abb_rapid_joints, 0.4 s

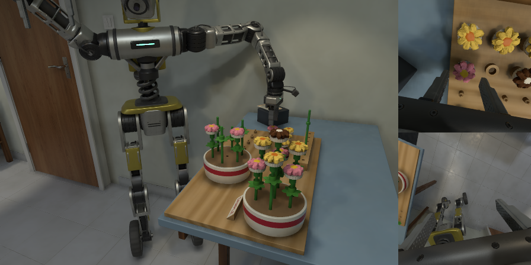R joints -25 141 52 80 -46 108 -149, 401 -268 552, 0 0 -100, 0 -100 0, 110. L joints 75 107 -108 106 -95 57 48, 224 532 91, 0 0 -100, 75 -67 0, 56. Torso joints 473. Base. Camera 1354 -16 572, -90 16 -40, 19 98 -4
T_ROB_R: MoveAbsJ [-25.0,141.0,52.0,80.3,-45.9,107.7,-148.5], vmax, fine, tool0;
T_ROB_R: g_MoveTo 110.0;
T_ROB_L: MoveAbsJ [74.5,106.7,-108.3,106.0,-95.3,56.9,48.4], vmax, fine, tool0;
T_ROB_L: g_MoveTo 55.5;
Set_torso [472.7];
Set_base [0.0,0.0,0.0];

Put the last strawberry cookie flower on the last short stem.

T_ROB_L: MoveAbsJ [74.3,106.6,-108.8,105.7,-95.2,56.3,48.4], vmax, fine, tool0;
T_ROB_L: g_MoveTo 58.5;
